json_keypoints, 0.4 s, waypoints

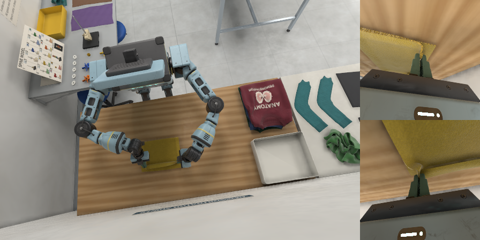R 610 -111 46, 47 -1 -89, 0 100 -2, 3. L 620 120 47, 2 -48 -87, 100 -2 3, 4. Base. Camera 766 212 1270, -33 -3 -94, 16 98 -9
{"right": {"points": [554.4, -109.7, 152.6, 610.2, -122.6, 46.6, 610.2, -99.9, 46.2]}, "left": {"points": [618.3, 177.8, 152.0, 632.3, 119.5, 47.4, 608.6, 119.9, 46.7]}, "base": [0.0, 0.0, 0.000]}

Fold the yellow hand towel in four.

{"right": {"points": [565.2, -110.4, 137.3, 618.2, -122.6, 29.9, 618.3, -102.1, 29.5]}, "left": {"points": [631.2, 176.1, 135.1, 640.3, 118.2, 29.9, 620.0, 118.7, 29.8]}}
